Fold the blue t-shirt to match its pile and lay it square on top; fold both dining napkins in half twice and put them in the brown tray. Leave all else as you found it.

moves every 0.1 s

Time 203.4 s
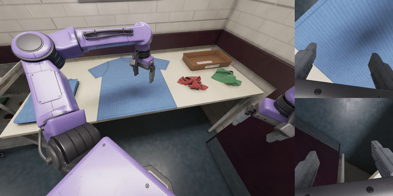C551 R593593291500600500419500559094e610532209 L494596368500600500419500559094e420540328 E536550

hold
E491499
E470497
E438493
E404490
E375487
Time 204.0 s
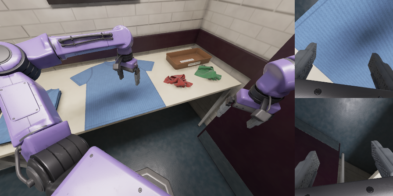C550 R580594308500600500409500541094e613532232 L467596364500600500409500541094e403540310 E524549

E356485
E348484
E354484
E372486
E400489
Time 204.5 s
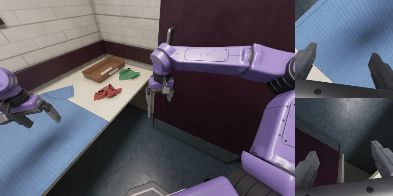C545 R513595341500600500403500474094e588534303 L391598313500600500403500474094e375541231 E485545

E437493
hold
hold
hold
hold
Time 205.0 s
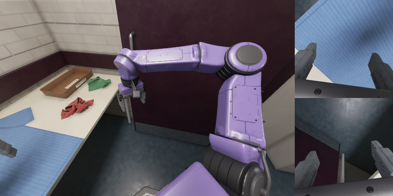C544 R482596341500600500415500448094e564534324 L373598279500600500415500448094e381542196 E469543

hold
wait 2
B502500504
B506500513
B510500526
L498501500 B515501538
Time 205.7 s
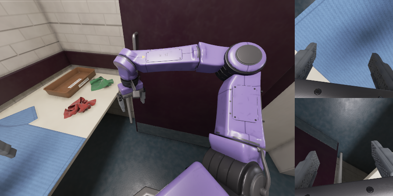C544 R482595341500600500415500448094e564534325 L372598279500600500415500448094e380542196 E469543

R498500500 B520501548
R498500500 B524501556
R498500500 B527502564
L500500499 B529502572
B531502576
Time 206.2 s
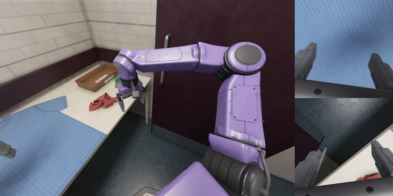C544 R481596340500600500415500448094e563534324 L372598279500600500415500448094e380542195 E469543

B533502578
B534503581
B534503582
R499500500 B533503579
B531502573
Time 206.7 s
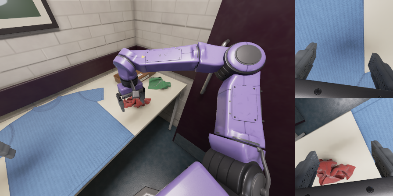C544 R482596340500600500415500448094e564534324 L372598278500600500415500448094e381542195 E469543

B529502569
B526502563
B523502556
R501500499 L500500500 B519501545
B515501534
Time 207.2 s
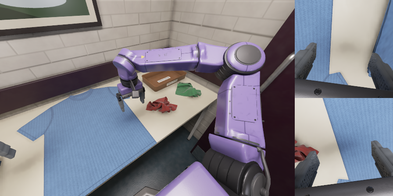C544 R482596340500600500415500448094e564534325 L373598279500600500415500448094e381542195 E469543

B510501524
R502499500 L502499500 B505501513
R502499500 L502499501
hold
hold
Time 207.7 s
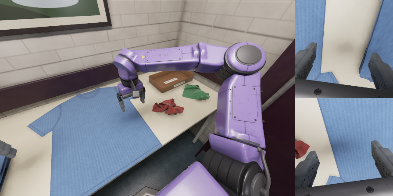C544 R482595341500600500415500448094e564534325 L373598279500600500415500448094e381542196 E469543

hold
hold
hold
hold
B500500500
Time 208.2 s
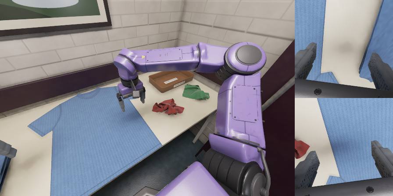C544 R482596341500600500415500448094e564534325 L373598279500600500415500448094e381542196 E469543

E509502
E533506
E567512
E600518
E623522
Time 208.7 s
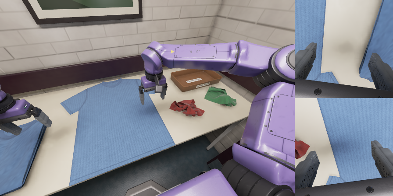C547 R513595342500600500404500474094e587533304 L391597313500600500404500474094e375541230 E485546

E631523
E623522
E599518
E563511
hold
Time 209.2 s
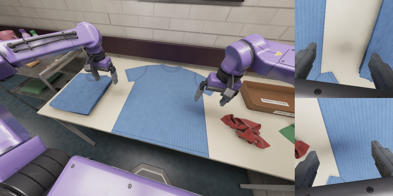C552 R567593320500600500404500527094e612531249 L448596358500600500404500527094e392539296 E516551

hold
hold
hold
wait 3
B491500501
B476500503
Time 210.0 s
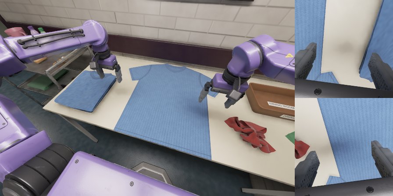C552 R570593318500600500404500529094e612531245 L451596360500600500404500530094e394539297 E517552

B462500507
B456499511
B460499511
B473499506
hold
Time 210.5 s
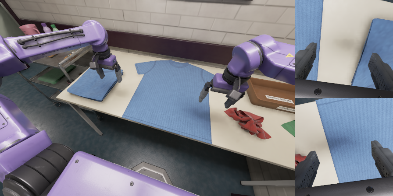C552 R570592319500600501404500529094e613532248 L452595360500600501404500530094e395539300 E517552

hold
hold
hold
hold
hold
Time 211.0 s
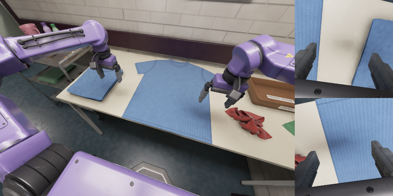C552 R570593319500600500404500529094e612531247 L451596360500600500404500530094e394539298 E517552

hold
hold
hold
hold
hold
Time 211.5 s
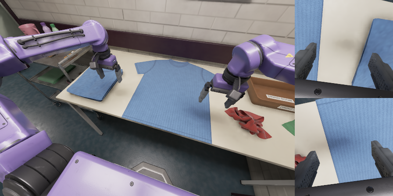C552 R570593318500600500404500529094e612531246 L451596360500600500404500529094e394539298 E517552

B500500500
R501500501
R501501504502500499500
R503502509505500498500
R505504515509499497500
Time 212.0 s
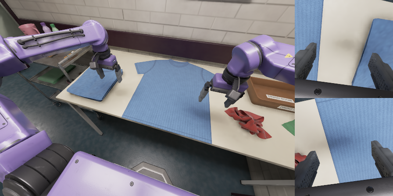C552 R570593320501600502404500530094e612532247 L451596360500600500404500529094e394539298 E517552

R507505521513499497500
R507505526516499496500
R507503532519498496500
R505500536522496496500
R502497540525495497500e505505497
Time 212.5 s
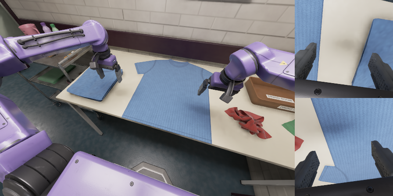C552 R573595333507596528404499526094e614534246 L451596360500600500404500530094e394539298 E517552

R498493542528493498500e505505497
R493489543530491500500e506506497
R485483542532488502500e508508496
R477477538533485504500e508510496
R469470533534482506500e509511496
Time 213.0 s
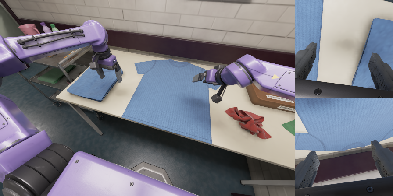C552 R569589352498573569401490509094e616537245 L451596360500600500404500530094e394539298 E517552

R461463525534479509500e509511495
R454458515533476511500e509511495
R448458500530471512500e510513494
R444463485525467511500e510514494
R442473468519463509500e510514493
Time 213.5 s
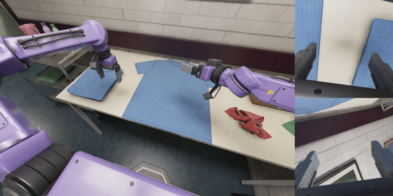C552 R548572357458530586409480462094e620541243 L451596360500600500404500530094e394539298 E517552

R444487454513460505500e510515494
R450503441506458500500e509515494
R460519433501458494500e509514493
R472535428495460488500e508514493
R487547429492464481500e507513494
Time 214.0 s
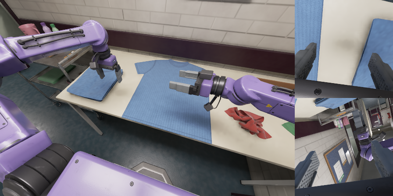C552 R526574331415525546450486415094e624547240 L451596360500600500404500530094e394539298 E517552

R503557433489468475500e506512494
R518563440488473470500e506511494
R532565448488479467500e505510494
R543562458489485464500e505508494
R552556468491490463500e504507494
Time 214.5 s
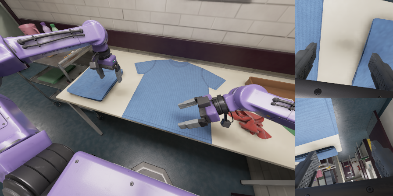C552 R535602304426567505480485403094e627553236 L451596360500600500404500529094e394539298 E517552

R557549477493494462500e503507496
R560541485495497464500e502506497
R559533491497500466500e502505497
R556524496499502469500e502504497
R550517499501503472500e502504497
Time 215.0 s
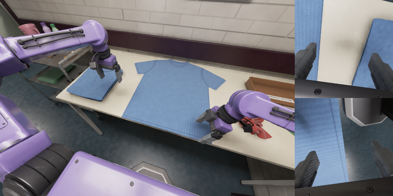C552 R561620297471596496477489403094e629556234 L451596360500600500404500529094e394539298 E517552

R543511501502503476500e501504499
R535507501502503481500e501502498
R526504502502502486500e501501498
R517502501501502491500e500501500
R509501501501501495500
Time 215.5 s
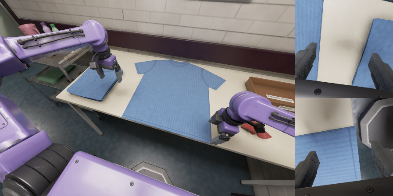C552 R576623298498600500471499404094e629558233 L451596360500600500404500530094e394539298 E517552

hold
hold
hold
L503504495500507500462
L506509491500515500500
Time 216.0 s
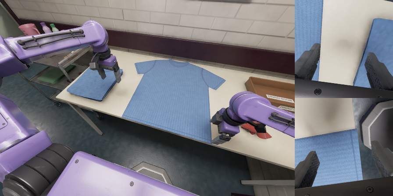C552 R577623298500600500470500404094e629558233 L451596359500600500405500532080e394539298 E517552

L507512488500520500500
L507512488500520500500
L507512487500520500500
L508513487500520500500
L508512487500520500500
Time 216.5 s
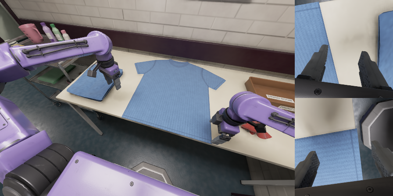C552 R577623298500600500470500404094e629558233 L455602353500600500422500563056e392543298 E517552

L508512487500520500500e496510502
L508512487500520500500e496511503
L508512487500520500500
L507512488500520500500
L507512488500520500500
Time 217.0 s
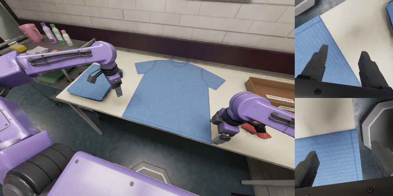C552 R577623298500600500470500404094e629558233 L459608347500600501446499584056e390547299 E517552

L508513487499521500500
L508512487499520500500
L508512487500520500500
L508512487500520500500
L508512488500520499500
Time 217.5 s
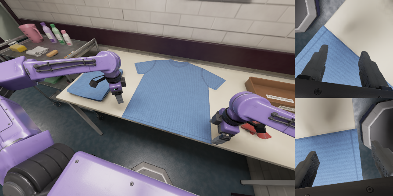C552 R577623298500600500470500404094e629558233 L463614341500600500476500597056e390549300 E517552

L508512487500520499500
L507512488500520500500
L507512487500520500500e500508504
L508512487500520500500
L508512487500520500500
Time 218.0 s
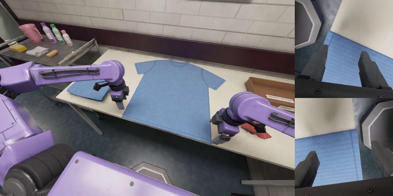C552 R577623298500600500470500404094e629558233 L466620335500600500508500600056e390552302 E517552

L508512487500520500500
L507511488500519500500
L505508492500513500500
hold
hold
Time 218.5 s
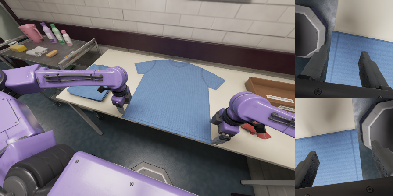C552 R577623298500600500470500404094e629558233 L469623332500600500530500596056e391553304 E517552

hold
R501511500500500500460 L499512502500500500492
R501523501500500500460 L499523504
R502532501500500500460 L499532505
R502532501 L500532505e504512508
R501525500500500499500 L500526503
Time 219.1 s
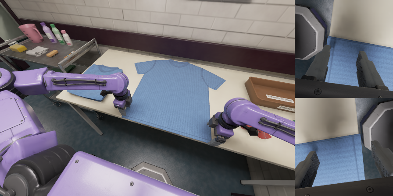C552 R578633298500600500470500404094e629561234 L468633333499600500530500596048e392556306 E517552

R500518500 L500518501
R500511500500500500470 L500511500
R501510500 L500509500
L500506500
hold
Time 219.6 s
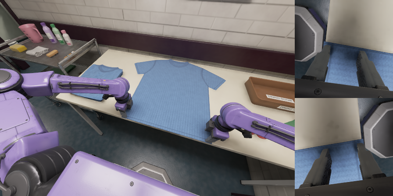C552 R578639299500600500470500404047e629562236 L468639334500600500530500596048e393558308 E517552

R500502500
hold
hold
R500502500500500499490 L500502500500500500490
R500502500500500500490 L500502500500500500490
R501502500500500500490 L500503500500500500490
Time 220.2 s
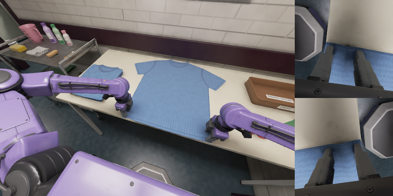C552 R578639299500600500470500404038e629562236 L468639334500600500530500596038e393558308 E517552

R501502501500500500490 L500503500500500500490
R501502501500500499490 L500503500500500500490
R501502501500500499490 L500503500500500500490
R500502500500500500491 L500502501500500500490
R500502500500500500491 L500503501500500500490
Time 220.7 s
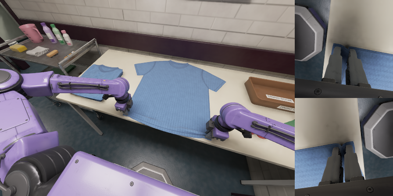C552 R578639299500600500470500404010e629562236 L468639334500600500530500595013e393558308 E517552

R500502500499500500495 L500503501500500500493
R500502500499500500495 L500503500500500500495
hold
hold
hold
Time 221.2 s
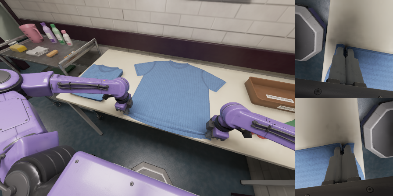C552 R578639299500600500470500405004e629562236 L468639334500600500530500595005e393558308 E517552

R501502500500500500490 L499503500500500500490
hold
hold
R500502500
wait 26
R501492502 L499492501
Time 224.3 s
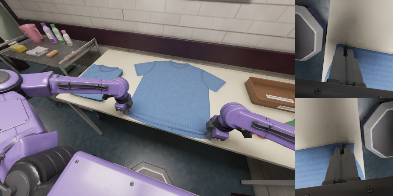C552 R578639299500600500470500405003e629562236 L468639334501600500530499595004e392558307 E517552

R502481503 L499482501
R502473503 L499474502
R502471502e499492496 L499471501
R501471501e499494497 L499471501
R501471502 L500470501
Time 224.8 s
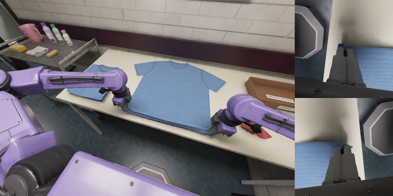C552 R578627300500600500470500405003e629559234 L468627334501600500530499595004e391555304 E517552

R500467501502500499500 L500467500501500500500
R500463500504500498500 L500463500503500500500e494492491
R500458499505499498500 L500459499505500499500e494493490
R500456499505500498500 L499456499506500499500e494493489
R500455500505500498500 L500455499506500498500
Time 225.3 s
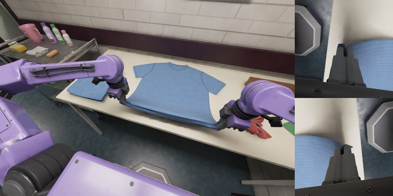C552 R579608300502600507471507405003e629554230 L468608334502600507530493595004e389551300 E517552

R500455499505500498500 L500455500505500498500
R500454499505500498500 L500455500505499498500
R500454499506500498500 L499454499505500499500
R499454499506500498500 L499454499506500499500
R499454499507500498500e496488494 L499453499507500498500
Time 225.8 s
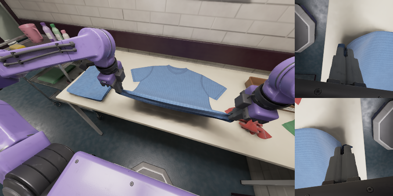C552 R578587299505599516471517406003e627547226 L468587334505599516529483594004e388545295 E517552

R499453499509500497500e496489493 L500452499509500497500e498492492
R499452498511500497500e496490491 L500451497511500497500e498497494
R499450497512500496500e495488490 L499451496512500497500e498500497
R499453496511500497500 L498454496511499497500e499498497
R499468497507500498500 L499469498507500497500
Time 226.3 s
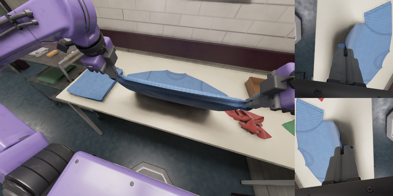C552 R578565298510594532472534410003e625542222 L467565332510594532528466590004e387543292 E517552

L500486499503500499500
R500497501501500499500 L500497501501500500500
hold
R500500500
hold
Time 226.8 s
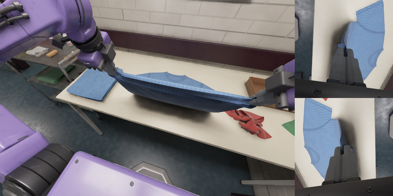C552 R578563298511593534473535411003e624541221 L467563332510594534528465589004e387543292 E517552

hold
hold
hold
hold
hold
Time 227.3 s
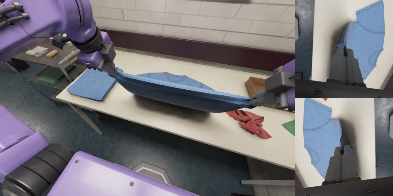C552 R578563298511594534473535411003e624541221 L467563332510594534528465589004e387543292 E517552

hold
hold
hold
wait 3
R500482498504500499500 L500482498504500499500e501499500
R499464496508500498500e496493496 L499464496509500497500e502496499
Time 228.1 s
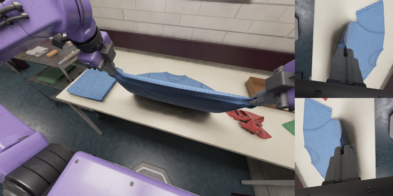C552 R578563298511593534473535411003e624541221 L467563332510594534528465589004e387543292 E517552

R498450494512500496500e495491497 L498450494512500496500e503494499
R498448493513500496500e495490498 L497449493513500496500e503491497
R498449494513500496500e495491500 L498450494512500496500e505490497
R499450496512500496500e494490500 L499450496512500497500e506489498
R498452496511500496500e492487500 L499451495511500497500e508488498
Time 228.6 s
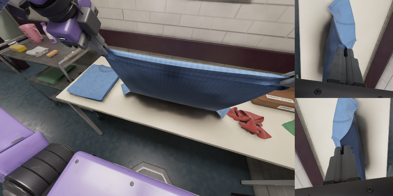C552 R577538295516584552475554420003e622536220 L467539330516584551525446580004e389539291 E517552

R498452495510500497500e490485499 L498452495510500497500
R498453494509500497500 L498453494509500497500
R498453494509500497500e490485501 L498453494509500497500
R498454494509500497500e490486505 L498453494509500497500
R498454494509500497500e489486505 L498453495509499497500
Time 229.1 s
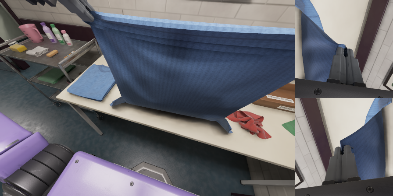C552 R576519293520576562478565427003e617529220 L466519327520576562523435573004e392531288 E517552

R499454494509500497500e487485502 L498454494509500498500
R498453494509500497500e485484500 L498454494509500498500
R498453493509500498500e485484500 L498453493510500497500
R498453493509500497500e484484501 L498453493510499497500
R498454493509500497500e484484501 L498453493510500497500
